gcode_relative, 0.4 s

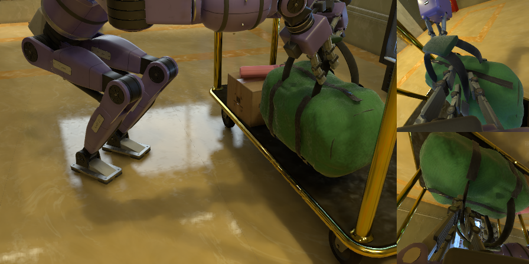R 826 -37 554, 30 56 -77, -88 48 1, 12. L 774 149 555, 2 -86 -50, -98 8 -17, 24. Camera 1001 -1029 878, -43 77 -47, 88 48 -1

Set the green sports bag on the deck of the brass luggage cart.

T1 G91 G1 X15.5 Y36.6 Z-47.0 A0.0 B0.0 C0.0 S0.0
T2 G91 G1 X14.9 Y37.0 Z-47.0 A0.0 B0.0 C0.0 S0.0
